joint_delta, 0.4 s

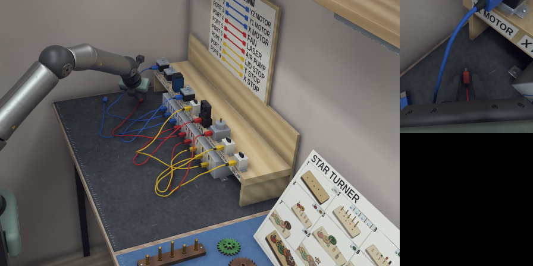R joints 66 49 17 72 2 27 -26, 500 -605 34, 48 -32 -82, -56 -83 0, 23. Torso joints 434. Camera -1267 -195 1025, 79 -30 -54, -33 -94 4

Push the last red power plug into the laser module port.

R503515504504501482493500
